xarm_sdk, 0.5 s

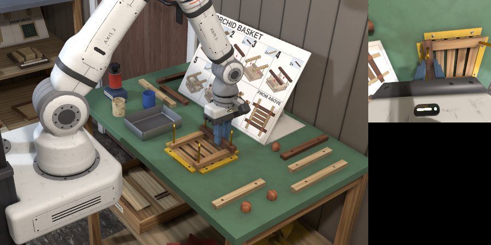R 499 -88 36, 0 0 -100, -100 -1 0, 19. Base. Camera -320 -975 828, 52 68 -53, 81 -59 3
arm.set_servo_cartesian([499.3, -88.3, 36.3, 179.9, -0.1, -89.6])
arm.set_gripper_position(145)
base.move(0.0, 0.0, 0.0)

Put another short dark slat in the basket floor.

arm.set_servo_cartesian([499.4, -88.3, 35.0, 179.8, -0.1, -89.6])
arm.set_gripper_position(323)
base.move(0.1, 0.0, 0.0)
